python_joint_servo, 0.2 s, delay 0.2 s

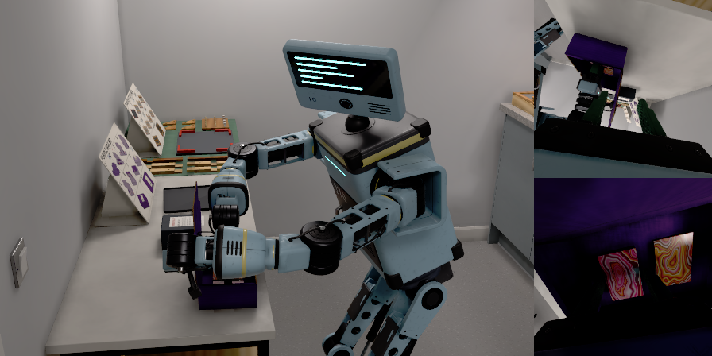R joints 106 -2 -99 72 89 -80 85, 489 71 38, 0 0 -100, -19 -98 0, 68. L joints 104 34 -78 49 131 -90 95, 610 211 185, -16 -76 -63, 98 -18 -2, 52. Torso joints 455. Base. Camera 761 1591 969, -23 -90 -37, -97 25 -1
right.servo_j([1.851, -0.029, -1.736, 1.255, 1.547, -1.388, 1.481])
right.gripper.move(0.068)
left.servo_j([1.821, 0.599, -1.366, 0.861, 2.292, -1.568, 1.667])
left.gripper.move(0.052)
torso.move(0.455)
base.move(0.000, 0.000, 0.000)

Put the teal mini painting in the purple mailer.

right.servo_j([1.986, 0.174, -1.659, 1.540, 1.631, -1.493, 1.584])
left.servo_j([1.823, 0.599, -1.366, 0.862, 2.292, -1.568, 1.668])
